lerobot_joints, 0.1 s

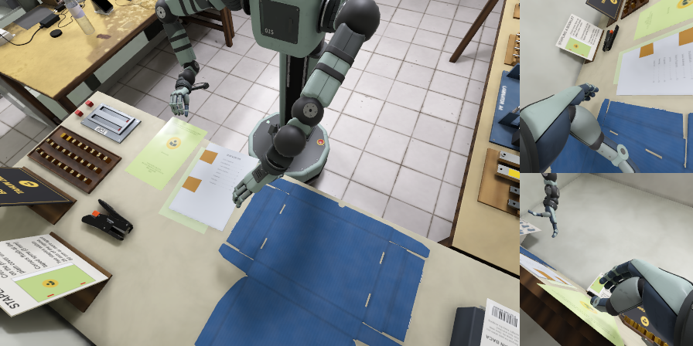R joints 54 71 58 108 -69 -8 -105, 461 -249 851, 71 52 -47, 50 9 86, 25, tips 13 20 104, 18 58 106, 3 58 105, -10 59 102. L joints 126 16 14 68 -2 -34 -43, 651 202 957, -7 5 -100, -82 57 8, 81, tips 13 31 89, 18 -110 90, 3 -111 91, -11 -111 88. Torso joints 684. Base. Camera 901 390 1606, -39 -28 -87, -48 87 -6
{"right_j1.pos": 54.3, "right_j2.pos": 70.7, "right_j3.pos": 58.0, "right_j4.pos": 107.5, "right_j5.pos": -69.0, "right_j6.pos": -7.8, "right_j7.pos": -105.1, "right_grip.pos": 31, "right_thumb_x.pos": 12.6, "right_thumb_y.pos": 20.4, "right_thumb_z.pos": 104.0, "right_index_x.pos": 17.6, "right_index_y.pos": 58.1, "right_index_z.pos": 105.6, "right_middle_x.pos": 3.4, "right_middle_y.pos": 58.5, "right_middle_z.pos": 105.0, "right_ring_x.pos": -10.2, "right_ring_y.pos": 59.4, "right_ring_z.pos": 102.4, "left_j1.pos": 125.7, "left_j2.pos": 15.7, "left_j3.pos": 13.9, "left_j4.pos": 68.0, "left_j5.pos": -1.7, "left_j6.pos": -34.3, "left_j7.pos": -42.7, "left_grip.pos": 100, "left_thumb_x.pos": 12.9, "left_thumb_y.pos": 30.8, "left_thumb_z.pos": 89.0, "left_index_x.pos": 17.7, "left_index_y.pos": -110.0, "left_index_z.pos": 89.6, "left_middle_x.pos": 3.2, "left_middle_y.pos": -110.6, "left_middle_z.pos": 90.9, "left_ring_x.pos": -10.7, "left_ring_y.pos": -111.3, "left_ring_z.pos": 88.1, "t1.pos": 684.0, "forward.pos": 0.0, "left.pos": 0.0, "turn_left.pos": 0.0}

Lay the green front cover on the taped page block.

{"right_j1.pos": 42.0, "right_j2.pos": 63.3, "right_j3.pos": 65.0, "right_j4.pos": 95.6, "right_j5.pos": -81.3, "right_j6.pos": -13.1, "right_j7.pos": -99.2, "right_grip.pos": 32, "right_thumb_x.pos": 12.6, "right_thumb_y.pos": 19.9, "right_thumb_z.pos": 104.1, "right_index_x.pos": 17.6, "right_index_y.pos": 58.7, "right_index_z.pos": 106.1, "right_middle_x.pos": 3.4, "right_middle_y.pos": 59.2, "right_middle_z.pos": 105.1, "right_ring_x.pos": -10.2, "right_ring_y.pos": 60.0, "right_ring_z.pos": 102.4, "left_j1.pos": 125.8, "left_j2.pos": 15.8, "left_j3.pos": 13.9, "left_j4.pos": 68.1, "left_j5.pos": -1.7, "left_j6.pos": -34.3, "left_j7.pos": -42.7, "left_grip.pos": 100, "left_thumb_x.pos": 12.8, "left_thumb_y.pos": 30.9, "left_thumb_z.pos": 89.0, "left_index_x.pos": 17.8, "left_index_y.pos": -109.9, "left_index_z.pos": 89.6, "left_middle_x.pos": 3.2, "left_middle_y.pos": -110.7, "left_middle_z.pos": 90.8, "left_ring_x.pos": -10.6, "left_ring_y.pos": -111.4, "left_ring_z.pos": 88.0, "t1.pos": 683.5, "forward.pos": 0.2, "left.pos": 0.0, "turn_left.pos": 0.0}
